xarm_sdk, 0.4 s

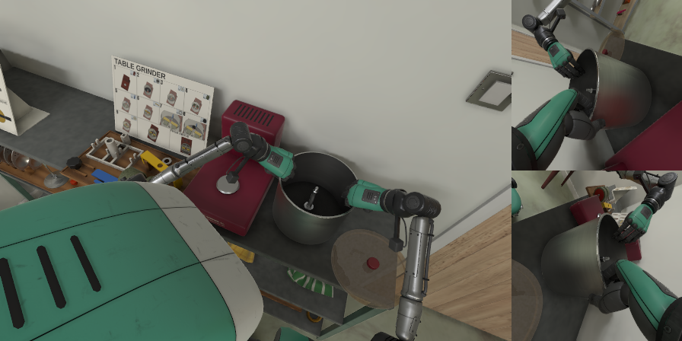R 577 -254 162, 47 2 -88, -6 100 -1, 2, tips 15 35 124, 21 52 126, 4 53 125, -13 52 122, -28 53 110. L 563 -21 172, 47 -1 -88, 2 100 0, 0, tips 20 -42 123, 21 -54 126, 6 -52 125, -12 -53 122, -27 -51 109. Base. Camera 46 -125 833, 59 21 -78, 43 -90 8
right.set_servo_cartesian([577.0, -254.0, 161.9, -179.5, 27.7, -176.5])
right.set_gripper_position(21)
right.move_thumb(14.8, 35.1, 124.4)
right.move_index(20.8, 52.4, 125.7)
right.move_middle(4.3, 52.7, 125.5)
right.move_ring(-12.7, 52.4, 122.1)
right.move_little(-28.1, 53.2, 109.5)
left.set_servo_cartesian([562.9, -20.5, 172.1, -179.8, 27.9, 179.1])
left.set_gripper_position(0)
left.move_thumb(20.1, -41.9, 123.2)
left.move_index(20.9, -53.8, 125.9)
left.move_middle(5.6, -51.9, 125.4)
left.move_ring(-11.9, -53.0, 121.6)
left.move_little(-27.2, -51.1, 108.6)
base.move(0.0, 0.0, 0.0)

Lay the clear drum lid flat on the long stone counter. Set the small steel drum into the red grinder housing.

right.set_servo_cartesian([577.1, -259.2, 162.5, -179.5, 27.7, -176.5])
right.set_gripper_position(0)
right.move_thumb(20.9, 77.3, 101.9)
right.move_index(19.4, 31.4, 113.4)
right.move_middle(4.6, 43.2, 119.3)
right.move_ring(-11.2, 43.0, 118.1)
right.move_little(-27.0, 48.9, 108.6)
left.set_servo_cartesian([563.1, -16.2, 168.7, -179.7, 27.9, 179.4])
left.move_thumb(22.6, -77.9, 101.1)
left.move_index(19.0, -28.7, 112.8)
left.move_middle(5.0, -39.8, 118.7)
left.move_ring(-11.4, -48.4, 119.7)
left.move_little(-27.1, -51.0, 108.5)
